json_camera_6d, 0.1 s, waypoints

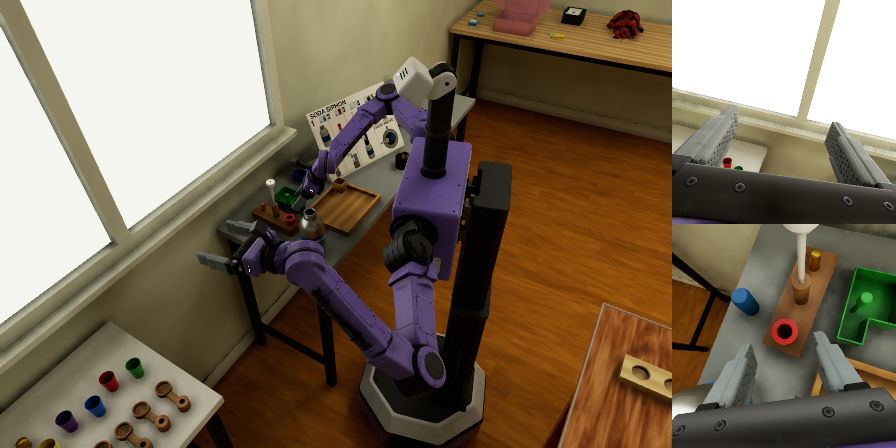R -137 -83 1739, -53 59 61, 9 -67 73, 62. L -249 39 1025, -91 -19 37, 40 -62 67, 94. Base. Camera 1253, -5 -73 -68
{"right": {"position": [-0.137, -0.083, 1.739], "rotation": [-0.847, -0.438, -0.302, 0.087, -0.674, 0.733], "gripper": 0.062}, "left": {"position": [-0.249, 0.039, 1.025], "rotation": [-0.105, -0.760, -0.641, 0.402, -0.622, 0.672], "gripper": 0.094}, "base": [0.000, 0.000, 0.000]}

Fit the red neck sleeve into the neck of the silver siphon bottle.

{"right": {"position": [-0.156, -0.054, 1.766], "rotation": [-0.847, -0.438, -0.302, 0.088, -0.675, 0.733], "gripper": 0.062}, "left": {"position": [-0.249, 0.039, 1.024], "rotation": [-0.105, -0.760, -0.641, 0.402, -0.622, 0.672], "gripper": 0.094}, "base": [0.000, 0.000, 0.000]}
